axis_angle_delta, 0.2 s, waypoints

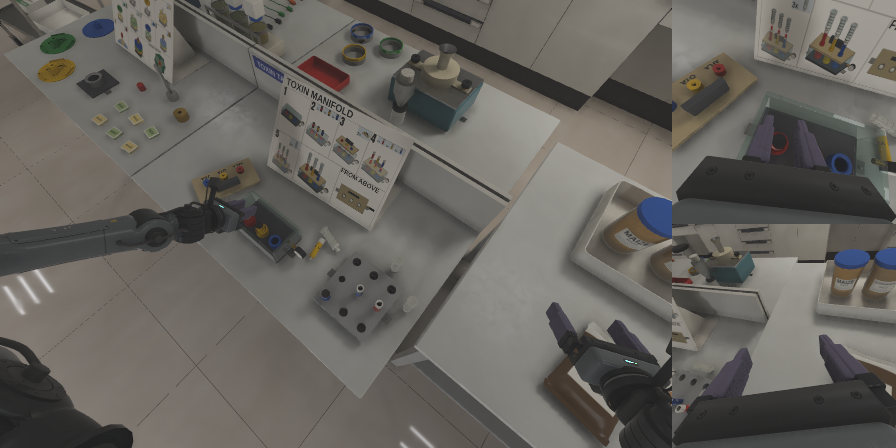R 512 -307 279, 80 17 -58, 21 -98 0, 94. L 471 468 86, 72 -2 -69, -3 -100 0, 30. Base. Head 29 63. Camera 215 31 836, 40 22 -89, 49 -87 0

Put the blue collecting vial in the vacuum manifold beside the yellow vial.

right position: 0.0 0.0 0.0
left position: -0.6 -2.0 1.2; rotation: 0.00 0.01 -1.00 1.8; gripper: 4.6
head: 0.1 0.0
